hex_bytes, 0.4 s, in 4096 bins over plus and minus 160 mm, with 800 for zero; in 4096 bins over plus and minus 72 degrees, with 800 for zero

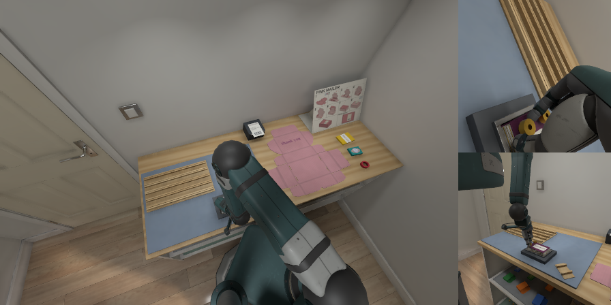R -28 949 267, 9 99 12, -75 -1 67, 11, tips 17 29 124, 15 66 125, 6 44 67. Base. Head 26 57. Camera 1023, 0 84 54, 100 0 0

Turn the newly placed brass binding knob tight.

8227EE8006B15034FCF3D8038447F68007C77F88017FC825800800800800800
